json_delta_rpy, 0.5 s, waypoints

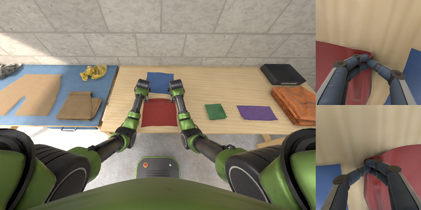R 628 -121 15, -12 0 -99, -99 3 12, 0, tips 0 -3 141, 12 3 143, -12 7 145. L 632 99 14, -11 0 -99, 99 4 -11, 0, tips 0 6 141, 12 -7 144, -12 -6 144. Base. Head 0 58. Camera 104 0 771, 53 0 -85, 0 -100 0

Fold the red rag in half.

{"right": {"position": {"x": -31.8, "y": -0.7, "z": 38.8}, "rotation": {"roll": 0.0, "pitch": -8.6, "yaw": 0.0}, "thumb": {"thumb_x": 0.0, "thumb_y": 14.7, "thumb_z": -8.0}, "index": {"index_x": 0.0, "index_y": -10.6, "index_z": -5.3}, "middle": {"middle_x": 0.0, "middle_y": -15.0, "middle_z": -7.1}}, "left": {"position": {"x": -34.3, "y": 0.0, "z": 39.1}, "rotation": {"roll": 0.0, "pitch": -8.3, "yaw": 0.0}, "thumb": {"thumb_x": 0.0, "thumb_y": -14.8, "thumb_z": -8.0}, "index": {"index_x": 0.0, "index_y": 12.9, "index_z": -6.0}, "middle": {"middle_x": 0.0, "middle_y": 12.4, "middle_z": -5.9}}}
